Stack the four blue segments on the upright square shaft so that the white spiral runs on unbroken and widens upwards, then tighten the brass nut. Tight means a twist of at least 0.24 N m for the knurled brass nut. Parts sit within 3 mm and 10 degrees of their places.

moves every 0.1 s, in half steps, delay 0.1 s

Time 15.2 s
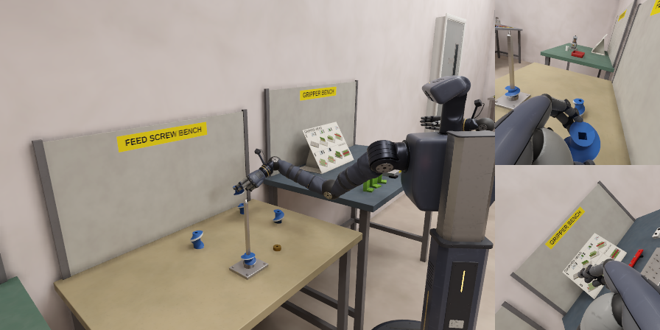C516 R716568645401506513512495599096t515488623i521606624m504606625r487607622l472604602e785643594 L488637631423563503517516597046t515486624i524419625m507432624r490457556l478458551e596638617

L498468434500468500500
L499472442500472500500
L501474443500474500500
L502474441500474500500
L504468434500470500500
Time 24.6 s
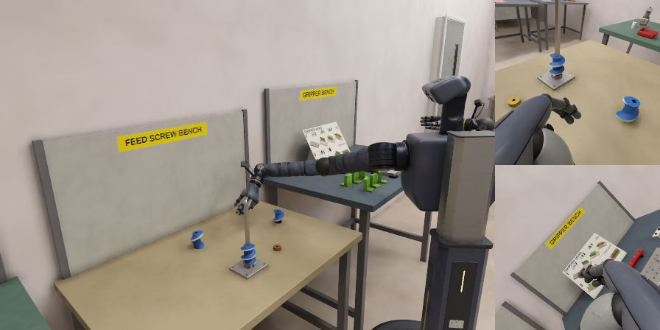C516 R716568645401506513512495599096t515488623i521606624m504606625r487607622l472604602e785642594 L487656616432573494485494599073t515497624i524409626m507408626r490460566l479461559e597615632

L521520581508536506500e555510521
L526520584508536506500e557508520
L531520585508536506500e558508518
L536520587508538506500e557506516
L538518589508538506500e557504514
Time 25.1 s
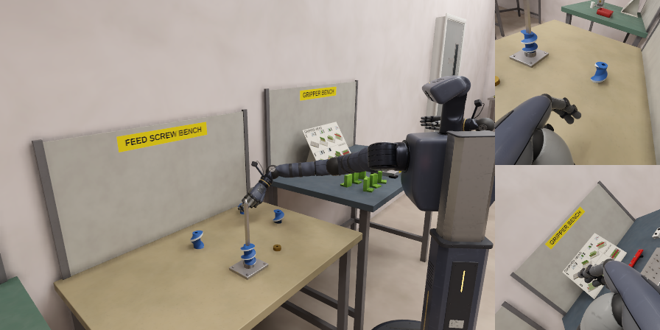C516 R716568645401506513512495599096t515488623i521606624m504606625r487607622l472604602e785642594 L494661640431569523518486597073t515497624i524409626m507408626r490460566l479461559e611617637

L539516584506536506500e552504511
L537516579506532506500e544504507
L530514562506524505500e533500504
L522510543503518503500
L511504522
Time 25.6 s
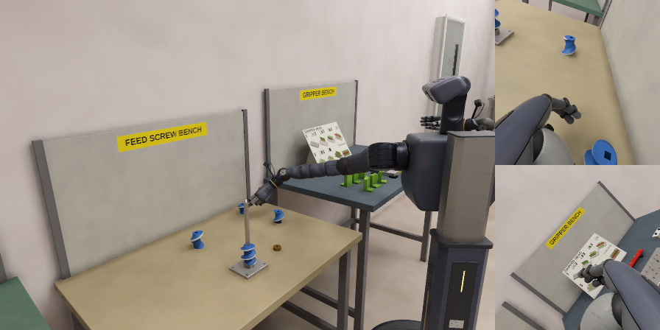C516 R716568645401506513512495599096t515488623i521606624m504606625r487607622l472604602e785643594 L503666660437564545545483587073t515497624i524409626m507408626r490460566l479461559e621618639

hold
L500500500
hold
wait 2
L487512506500502500500
L473524515
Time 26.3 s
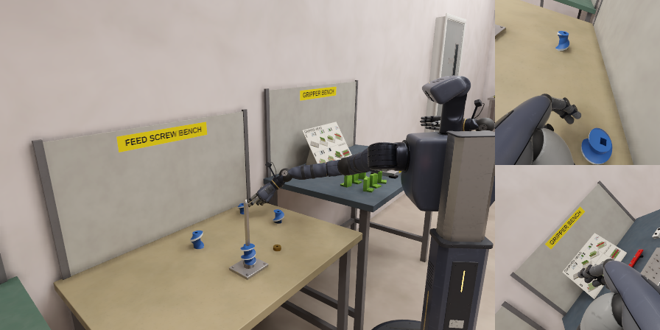C516 R717568645401505513512495599096t515488623i521606624m504606625r487607622l472604602e785643594 L503667663439563547548483586073t515497624i524409626m507408626r490460566l479461559e620619639

L460534519500502500500
L457538522
L460536519502502499500
L467528515
L473518508
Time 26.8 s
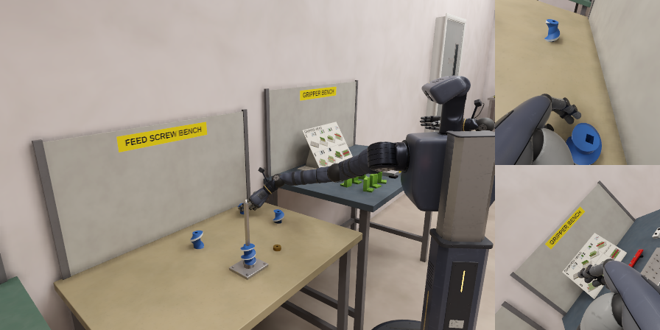C516 R716568645401506513512495599096t515488623i521606624m504606625r487607622l472604602e785643594 L493676668439563548549482585073t515497624i524409626m507408626r490460566l479461559e605625632

L480512504
L489508499
hold
L500500500
Lt500496500i500504500m500504500
Lt500488500i500511500m500512500
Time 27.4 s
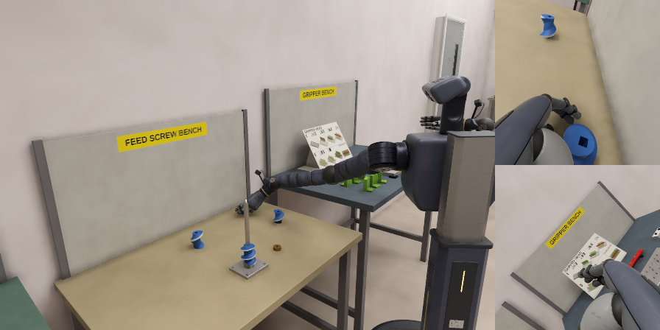C516 R716568645401506513512495599096t515488623i521606624m504606625r487607622l472604602e785643594 L490677668439563548549482585073t515497624i524409626m507409626r490460566l479461559e600625629

Li500511500
Lt500489500i500511500m500512500
Lt500490500i500512500m500513500
Lt500491500i500512500m500513500
Lt500491500i500513500m500513500
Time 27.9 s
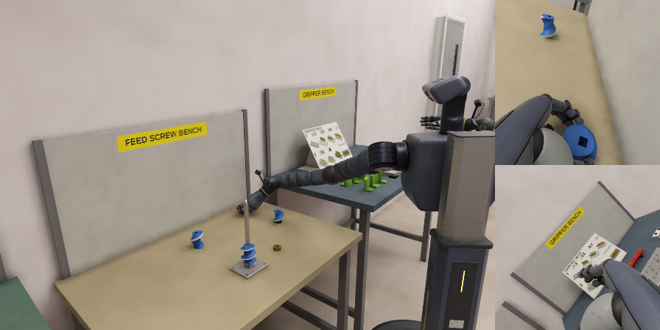C516 R716568645401506513512495599096t515488623i521606624m504606625r487607622l472604602e785643594 L490677668439563548549482585040t515481625i524426626m507427626r490460566l479461559e600625629

Lt501499499i500501499m500500499
Lt501495498i499502498m499499498r500500498l500500499
Lt502489498i499504498m499499498r500500497l500500497
Li499505499
Lt501490498i499508499m500504499r500500497l501500497
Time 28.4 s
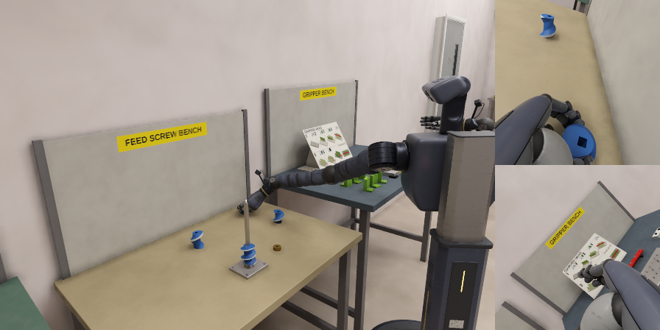C516 R716568645401506513512495599096t515488623i521606624m504606625r487607622l472604602e785643594 L490678668439563548549482585035t515479624i524427625m506432624r490460564l479461557e600625629

Lt501490498i499510498r500500497l501499498
Lm500504499l501499498
Li499509499r500500497l500500498
L500494500l500500498
L502476499
L501454496r499499498l500499498e520472523
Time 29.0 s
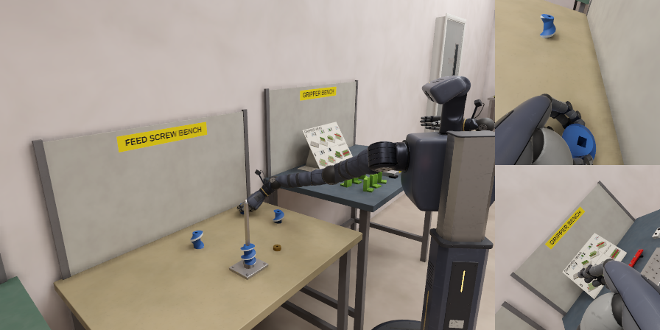C516 R716568645401506513512495599096t515488623i521606624m504606625r487607622l472604602e785643594 L490677668439563548549482585033t514479624i524427626m506434624r491460559l479460553e601624630

L502434480498502501500e534458534
L504422459496502499500
L506420439494504500500t502489498r500499499l500499499
L507422422492504500500
L507426414492502500500e524424530
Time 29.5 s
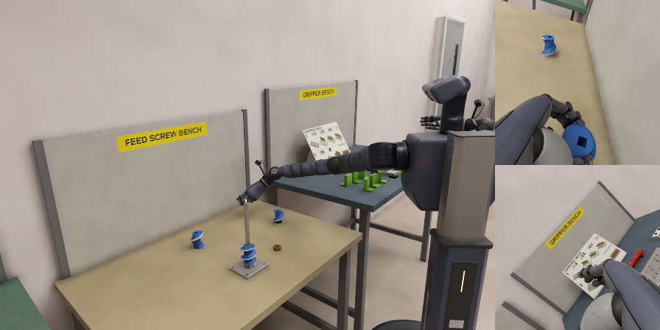C516 R716568645401505513512495599096t515488623i521606624m504606625r487607622l472604602e784643594 L491659658441565548551485584033t514479624i524427626m506434624r490459557l479459552e611611639

L504428413492502500500r500499499
L504430411494500500500
L500434408496498499500
L496438407496494499500e484428501
L493442404498492501500e480436496
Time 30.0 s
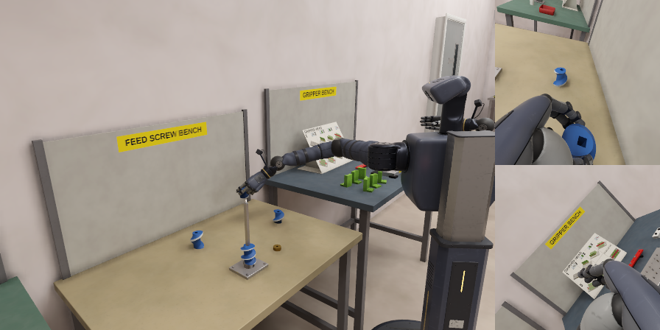C516 R716568645401505513512495599096t515488623i521606624m504606625r487607622l472604602e785643594 L492640635441567544551489585033t515479624i524427626m506434624r490458556l478459551e611589643

L490444402500490500500e474446491
L490448400502488499500
L488450401503486501500
L488452401503486501500
L492454400503486501500
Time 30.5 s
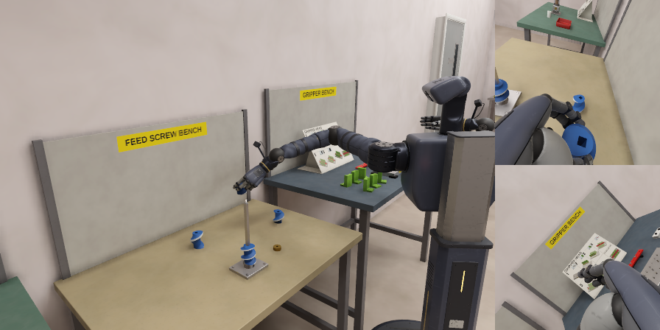C516 R716568645401505513512495599096t515488623i521606624m504606625r487607622l472604602e785643595 L489626608436567539542488590033t515479624i524427626m506434624r490458556l478459551e603578640

L498454398503486501500
L503454396504486499500
L510456396504488499500
L516458397502488499500
L521458399502488499500
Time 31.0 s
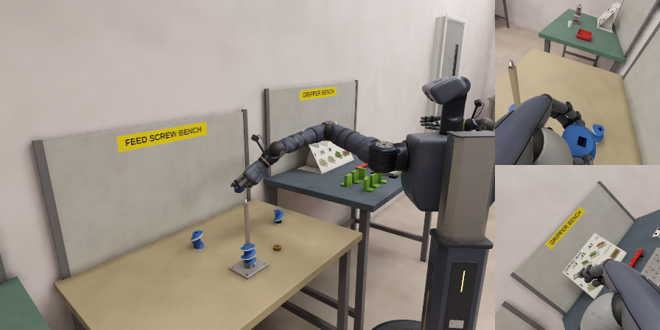C516 R716568645401506513512495599096t515488623i521606624m504606625r487607622l472604602e785643595 L489615581432566533531485594033t515479624i524427626m506434624r490458556l478459551e594571634

L525460400502488499500
L529462399502490499500
L531464398500490500500
L534466399500490500500
L535468399502492499500t503490498i498509498r500499499
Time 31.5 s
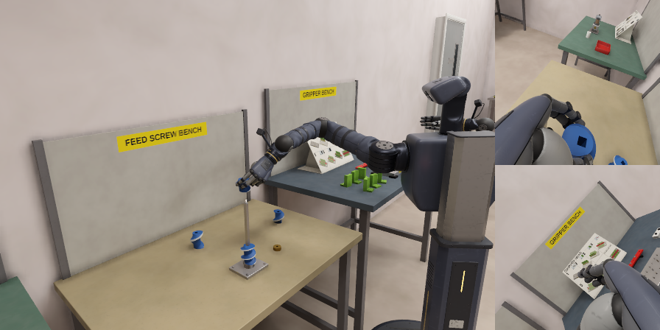C516 R716568645401506513512495599096t515488623i521606624m504606625r487607622l472604602e785643595 L496604554430566527522484596033t515479624i524427626m506434624r490458556l478459551e584567627

L535474397
L529486399501500502500
L523496405501502504500
L517508426502506506500
L509516449502510506500
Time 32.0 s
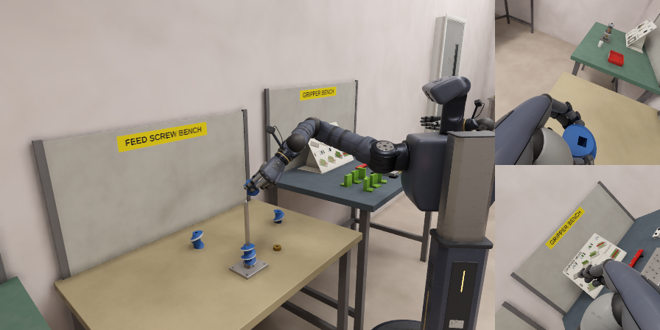C516 R716568645401505512512495599096t515488623i521606624m504606625r487607622l472604602e785643595 L504600528429565527521483596033t516480624i523428626m506434624r490457556l478459551e570566612

L502512474t500489498
hold
hold
hold
L490500516
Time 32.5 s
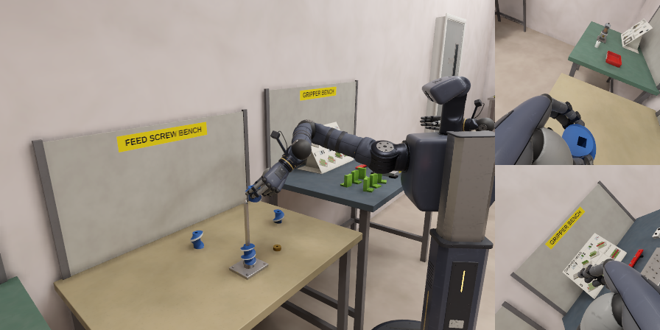C516 R716568645401506513512495599096t515488623i521606624m504606625r487607622l472604602e785643595 L505602523428563530525483595033t515479624i523428626m506434624r490457556l478459551e567567609

L480500529498502501500
L473500540
L475500539
L479506532498502501500
L486510521
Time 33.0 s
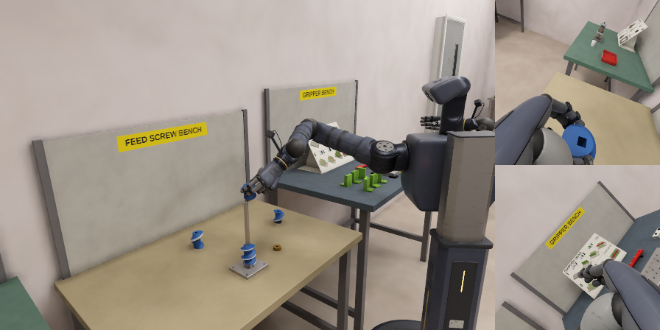C516 R716568645401506513512495599096t515488623i521606624m504606625r487607622l472604602e785643595 L499603531429563530526484595033t515479624i523428626m506434624r490457556l478459551e571566614

L495518510
L499520503
L502522499
L501522497
L501524497
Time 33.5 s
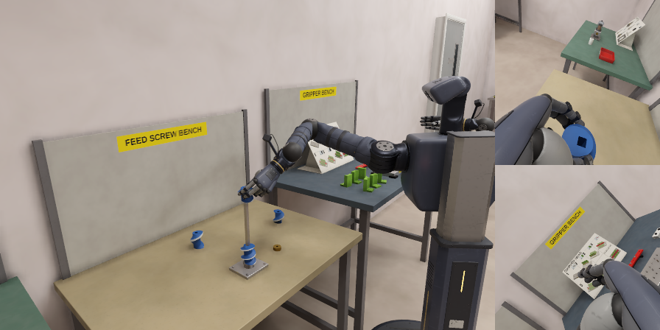C516 R716568645401506513512495599096t515488623i521606624m504606625r487607622l472604602e785643595 L498608533429563530527485595033t515479624i523428626m506434624r490457556l478459551e571567615

L500526500
L500536500
L500550500
L500568500
L500582500
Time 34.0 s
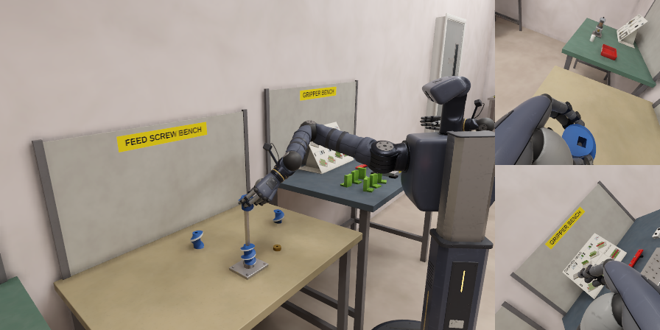C516 R716568645401506513512495599096t515488623i521606624m504606625r487607622l472604602e785643595 L498618533429563530527485595033t515479624i523428626m506434624r490457556l478459551e569570613

L500590500
L501590502
L502588499
L502582499
L500568500
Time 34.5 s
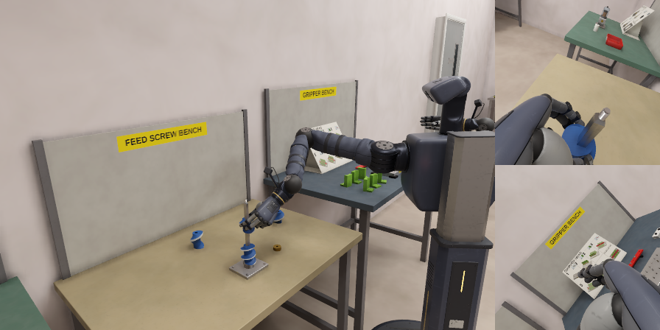C516 R716568645401506513512495599096t515488623i521606624m504606625r487607622l472604602e785643595 L498642533429563530527485595033t515479624i523428626m506434624r490457556l478459551e564578609

L502550499
L503534501
L503522501
L500510500
hold
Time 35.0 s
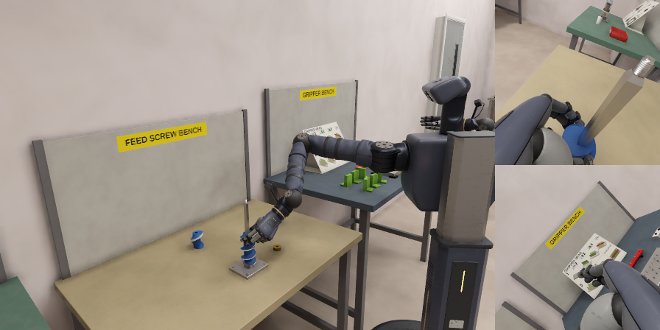C516 R716568645401506513512495599096t515488623i521606624m504606625r487607622l472604602e785643595 L498652533428563530527485595033t515479624i523428626m506434624r490457556l478459551e562581607

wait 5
L500502500
Lt500490499i500509498
hold
hold
Lt500495499i499504499m500501499
Lt500500499i499500500m500499500
Lt500501500i499498500m500498500
Lt500503500i500497500m500497500
Lt500504500i500496500m500496500
Lt500507500i500493500m500489501r500501502l500501502
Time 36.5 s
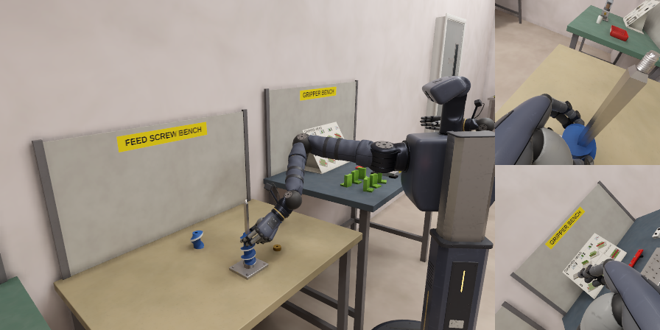C516 R716568645401506513512495599096t515488623i521606624m504606625r487607622l472604602e785643595 L498653533429563530527485595038t515482624i524425625m506432624r490457556l478459551e562581607

Lt500512500i500488500m500482501r500504503l501503503
Lt500509500r500502506l500502505
Lr500501504l500501503
Lr500500503l500500502
Lr500500502l501500502
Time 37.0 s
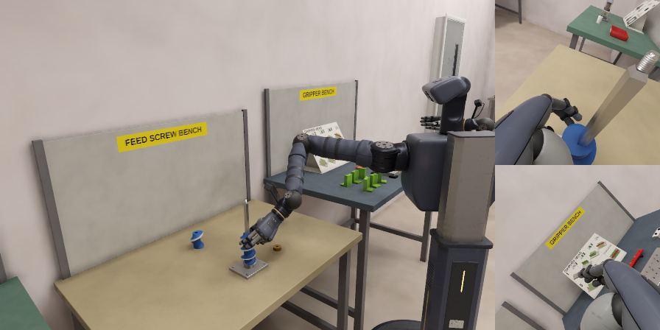C516 R716568645401506513512495599096t515488623i521606624m504606625r487607622l472604602e785643595 L498653533429563530527485595065t515493624i524413625m506414625r490460562l478461556e562581607

Lm500499501r500500502
Lr500500502
Lr500500502l500500502
Lr500500502
Lr500500502
Ll500500501
L511494501t500504501i500496500m500496500
L527486500
L549476497t500503500
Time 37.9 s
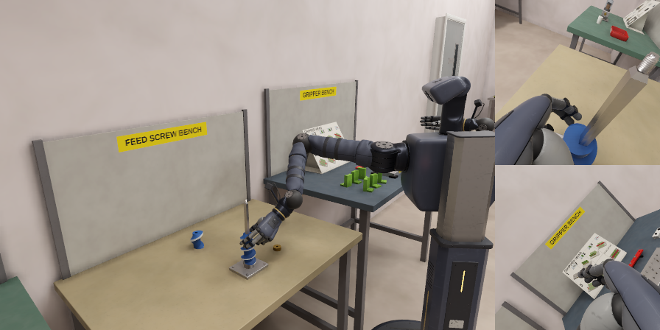C516 R716568645401506513512495599096t515488623i521606624m504606625r487607622l472604602e785643595 L500652533429563530527485595072t515497625i524410626m506410626r490460566l479461559e563581608

L568464491500502500500
L575464506501510502500
L569474539502522508500
L559486568504532511500
L551492583504536511500
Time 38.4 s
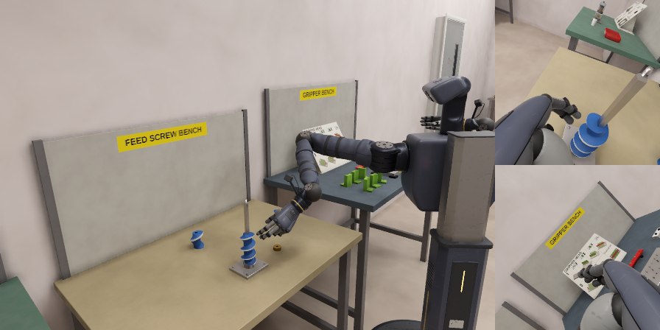C516 R716568645401506513512495599096t515488623i521606624m504606625r487607622l472604602e785643595 L518644540431560541540485590074t515497624i524409625m506409626r490460566l479461559e567580613

L543496583504538511500
L533498578501538510500
L525500572500538508500
L518502570500540506500
L514506565499540504500
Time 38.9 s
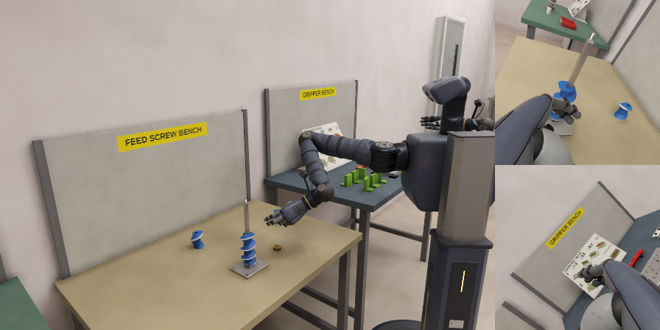C516 R716568645401506513512495599096t515488623i521606624m504606625r487607622l472604602e785643595 L527643562444554562569489571074t515497624i524409625m506409626r490460566l479461559e570581617

L508506560499540503500
L505506557499538503500e501508502
L502508554498538501500e501508502
L498508549498534501500
L497508543496530501500
